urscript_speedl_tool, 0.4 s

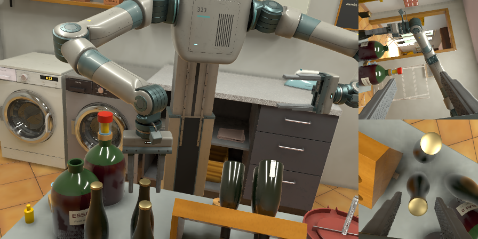R -49 519 770, 0 100 0, -99 0 -15, 65. L 363 266 990, -99 0 -15, 0 -100 0, 85. Base. Camera 744, 3 37 93, 100 -9 0

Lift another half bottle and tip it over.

speedl(in_tool([0.000, 0.001, 0.042, 0.00, 0.00, 0.00]), a=5) # right
rq_move(126) # right
speedl(in_tool([0.000, 0.000, 0.000, 0.00, 0.00, 0.00]), a=5) # left
rq_move(86) # left
set_base([0.000, 0.000, 0.000])
